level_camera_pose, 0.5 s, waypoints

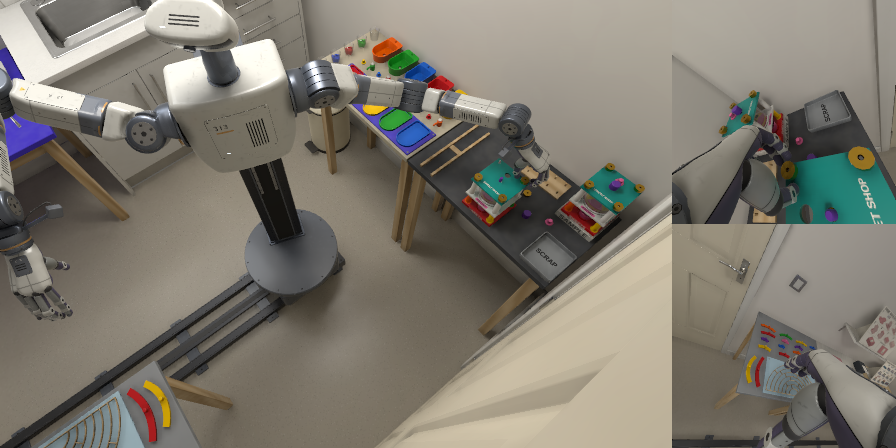R -673 872 312, 0 100 0, 30 0 -95, 96, tips 15 -12 123, 21 106 124, 4 106 125, -13 107 122, -28 104 102. L 528 1110 731, 0 100 0, -85 0 53, 33, tips 15 -22 124, 24 -71 125, 6 -70 124, -9 -40 59, -21 -39 54. Base. Camera 1276, -5 88 47, 100 6 0
R332718328500600500530500405096t500500500i500500500m500500500r500500500l500500500 L632778433500600500415500553033t500500500i500500500m500500500r500500500l500500500 B500500500

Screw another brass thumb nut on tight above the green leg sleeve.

L632778433500600500410500457032t500499501i500501500m500499501r500500506l500500505
